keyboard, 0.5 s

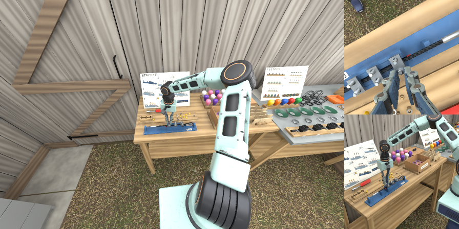R -22 644 547, 0 100 1, -99 0 12, 12. Base. Camera 725, 0 73 69, 100 0 0

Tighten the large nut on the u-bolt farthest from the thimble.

> d5 r1 s3 e40 x4
